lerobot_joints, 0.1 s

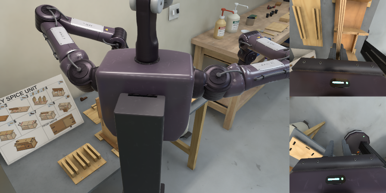R joints 122 75 -125 100 -84 7 13, 434 -429 209, 1 0 -100, -98 -18 -1, 24. L joints 128 43 -122 134 -68 16 -42, 352 157 238, 0 0 -100, -62 -79 0, 9. Torso joints 830. Base. Camera -586 -77 901, 79 11 -60, 12 -99 -1
{"right_j1.pos": 122.0, "right_j2.pos": 75.0, "right_j3.pos": -125.5, "right_j4.pos": 100.4, "right_j5.pos": -83.9, "right_j6.pos": 6.7, "right_j7.pos": 13.0, "right_grip.pos": 22, "left_j1.pos": 128.2, "left_j2.pos": 43.2, "left_j3.pos": -122.2, "left_j4.pos": 133.5, "left_j5.pos": -68.0, "left_j6.pos": 16.4, "left_j7.pos": -42.4, "left_grip.pos": 8, "t1.pos": 829.8, "forward.pos": 0.0, "left.pos": 0.0, "turn_left.pos": 0.0}

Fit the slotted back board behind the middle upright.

{"right_j1.pos": 122.0, "right_j2.pos": 75.0, "right_j3.pos": -125.5, "right_j4.pos": 100.4, "right_j5.pos": -83.8, "right_j6.pos": 6.8, "right_j7.pos": 13.1, "right_grip.pos": 22, "left_j1.pos": 127.5, "left_j2.pos": 43.2, "left_j3.pos": -122.6, "left_j4.pos": 133.2, "left_j5.pos": -67.7, "left_j6.pos": 15.6, "left_j7.pos": -42.8, "left_grip.pos": 0, "t1.pos": 829.8, "forward.pos": 0.0, "left.pos": 0.0, "turn_left.pos": 0.0}
